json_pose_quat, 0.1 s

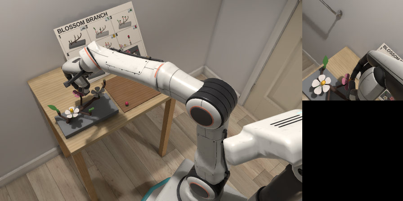R 673 -1 159, -1 -2 -100, 99 -13 -1, 0, tips 24 50 154, 27 77 156, 9 63 91, -15 60 82, -31 59 74. Base. Camera 44 412 997, 34 -52 -79, -80 -59 4
{"arm": {"position": [0.673, -0.001, 0.159], "rotation": [0.003, 0.752, 0.659, -0.008], "gripper": 0.000, "thumb": [0.024, 0.050, 0.154], "index": [0.027, 0.077, 0.156], "middle": [0.009, 0.063, 0.091], "ring": [-0.015, 0.060, 0.082], "little": [-0.031, 0.059, 0.074]}, "base": [0.000, 0.000, 0.000]}

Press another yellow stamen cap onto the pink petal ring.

{"arm": {"position": [0.673, -0.002, 0.163], "rotation": [0.003, 0.752, 0.659, -0.009], "thumb": [0.025, 0.055, 0.153], "index": [0.027, 0.073, 0.155]}}
